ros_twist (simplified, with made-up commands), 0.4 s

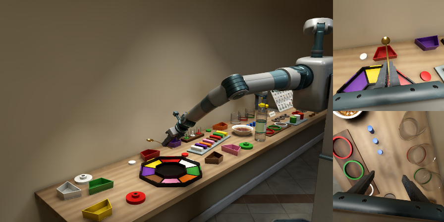R 598 -415 122, 0 0 -100, 86 -51 0, 94. L 624 672 120, 70 1 -71, 2 -100 0, 6. Base. Camera -574 1843 764, 69 -68 -26, -71 -71 -1

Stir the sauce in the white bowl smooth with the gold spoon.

right_twist: {linear: {x: 0.000, y: 0.001, z: 0.001}, angular: {x: 0.00, y: 0.00, z: 0.00}}
right_gripper: {position: 0.094}
left_twist: {linear: {x: 0.001, y: -0.001, z: 0.095}, angular: {x: 0.00, y: 0.00, z: 0.00}}
left_gripper: {position: 0.000}
cmd_vel: {linear: {x: 0.000, y: 0.000}, angular: {z: 0.000}}
